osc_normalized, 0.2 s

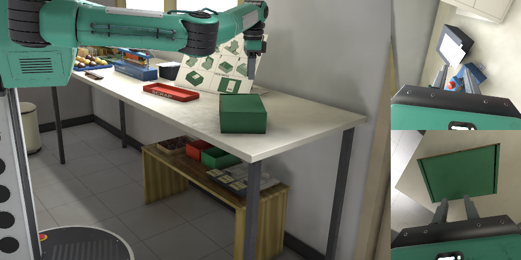R 717 -14 181, 0 0 -100, 23 97 0, 35. L 459 680 154, 49 51 -71, -49 -51 -71, 36. Base. Camera 255 -1302 483, 19 92 -35, 98 -20 0

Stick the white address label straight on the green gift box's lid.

[0.000, 0.000, 0.000, 0.000, 0.000, 0.000, 0.36, 0.004, 0.003, -0.063, 0.100, -0.059, -0.014, 0.35, 0.000, 0.000, 0.000]
